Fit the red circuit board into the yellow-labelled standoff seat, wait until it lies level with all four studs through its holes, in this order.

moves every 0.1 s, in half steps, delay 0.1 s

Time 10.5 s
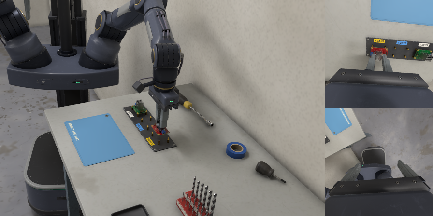C533 R381606539500600500401500488110e330557598 L508666486500600500456500590019e494593563

L498498502
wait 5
L500500502
L502504502
L502508502
L502508502
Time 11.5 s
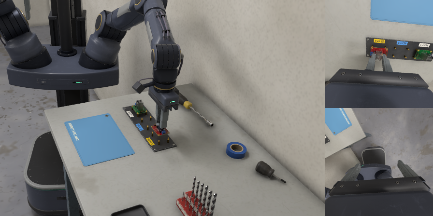C533 R381606539500600500401500488110e330557598 L508667486500600500456500590019e494593563

L502508502
L500508500
L500508500
L500508502
L500506502
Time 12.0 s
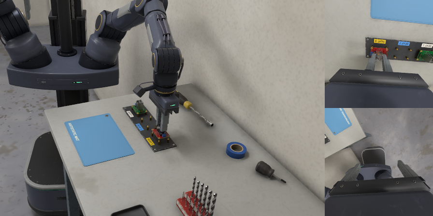C533 R381606539500600500401500488110e330557598 L509670486500600500456500590019e495594562

L498506502
L498504502
L500504502
L500504502
L500504502
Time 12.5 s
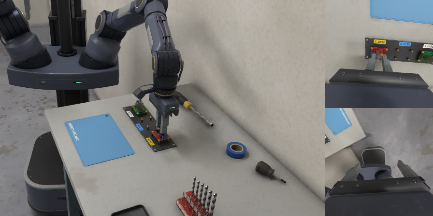C533 R381606539500600500401500488110e330557598 L508672486500600500456500590019e495595562

L498502502
L498502502
L500502502
hold
hold
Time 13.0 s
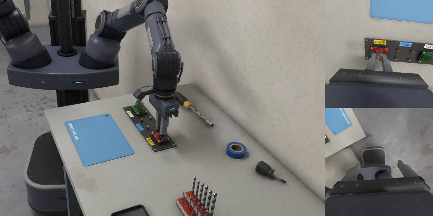C533 R381606539500600500401500488110e330557598 L508673486500600500456500590019e495595562

L500500502500500500516
hold
hold
hold
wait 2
L498490502500500500504
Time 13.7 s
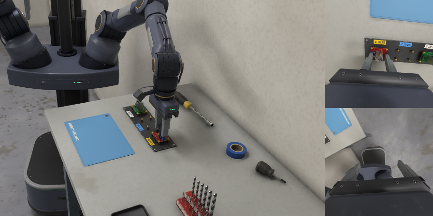C533 R381606539500600500401500488110e330557597 L509673486500600500456500590035e495595562

L498474502
L497452506500500500508
L496432512
L493422517500500500505
L490422527
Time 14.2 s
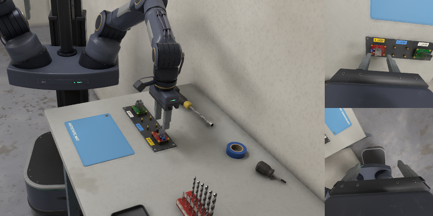C533 R381606539500600500401500488110e330557598 L508663487500600500456500590047e494592564

L487432532
L487450532
L490470525
L494488511e507496509
L497496504
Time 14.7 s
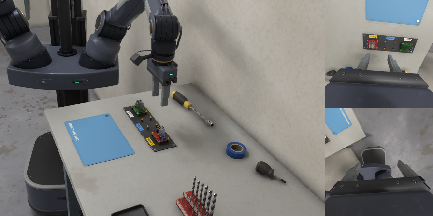C533 R381606539500600500401500488110e330557597 L505648494500600500456500590052e493582572

hold
hold
hold
hold
hold
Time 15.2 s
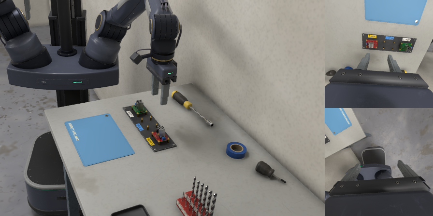C533 R381606539500600500401500488110e330557597 L505648494500600500456500590052e494582572

hold
hold
hold
hold
hold
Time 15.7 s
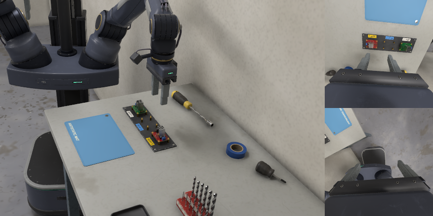C533 R381606539500600500401500488110e330557598 L505648494500600500456500590052e494582572

hold
hold
hold
hold
hold
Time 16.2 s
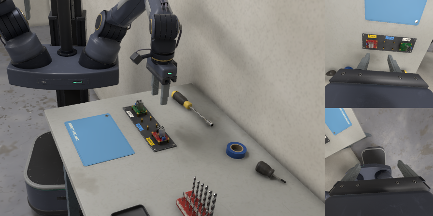C533 R381606539500600500401500488110e330557598 L505648494500600500456500590052e494582572

hold
hold
hold
hold
hold
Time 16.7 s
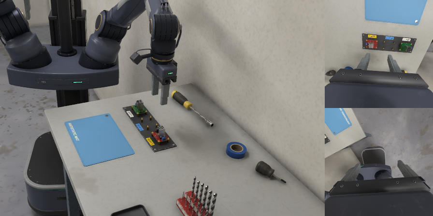C533 R381606539500600500401500488110e330557598 L505648494500600500456500590052e494582572

hold
hold
hold
hold
hold
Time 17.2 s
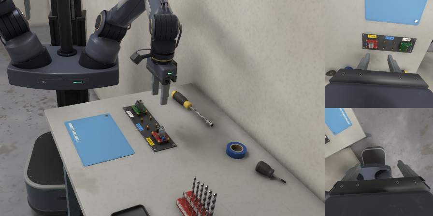C533 R381606539500600500401500488110e330557598 L505648494500600500456500590052e494582572

done
